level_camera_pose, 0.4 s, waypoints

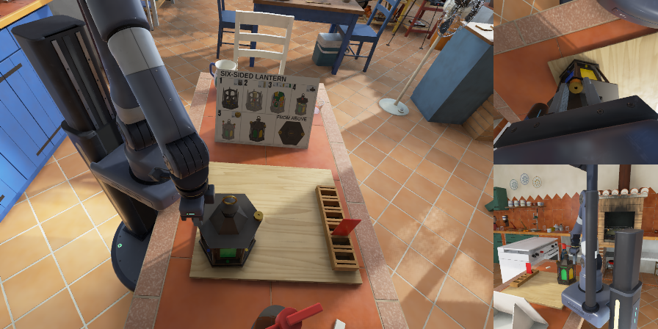R -77 557 304, 3 100 0, -3 0 100, 31. Base. Camera 748, 6 75 66, 100 -8 0
R481639326503600500497500600031 B500500500

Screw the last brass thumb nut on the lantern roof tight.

R481639326503600500421502561031
